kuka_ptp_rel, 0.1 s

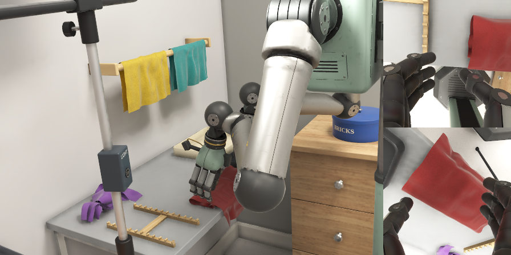R joints 5 18 -53 121 26 -103 -104, 377 -46 846, 21 1 -98, -69 71 -14, 102, tips 0 -61 145, 23 58 147, 0 59 147, -23 58 147. L joints 0 35 -51 131 64 -100 85, 366 185 851, 24 0 -97, 1 -100 0, 34, tips 0 27 145, 23 -25 146, 0 -25 147, -23 -25 147. Torso joints 802. Base. Camera -245 1092 1393, 55 -78 -31, -83 -55 -9

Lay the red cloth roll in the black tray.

R: PTP_REL {A1 0.02, A2 -1.70, A3 1.38, A4 -1.32, A5 -1.10, A6 -0.52, A7 -3.83}
R: GRIP(102.3)
L: PTP_REL {A1 -0.28, A2 -0.87, A3 2.16, A4 -0.56, A5 0.75, A6 -0.88, A7 -3.68}
L: GRIP(34.0)
